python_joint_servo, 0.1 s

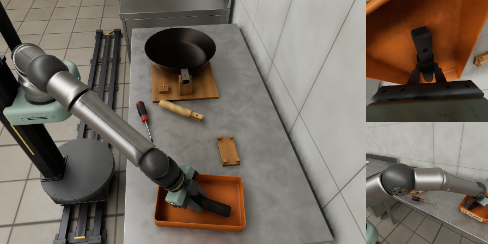R joints 60 61 23 61 2 30 -26, 612 -544 25, 56 -16 -81, 44 89 13, 33. Torso joints 441. Base. Camera 519 -884 801, 7 65 -76, 99 -10 0
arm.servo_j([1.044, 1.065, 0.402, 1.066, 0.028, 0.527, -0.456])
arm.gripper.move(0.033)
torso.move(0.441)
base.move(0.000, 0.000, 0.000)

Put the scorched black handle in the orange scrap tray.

arm.gripper.move(0.050)
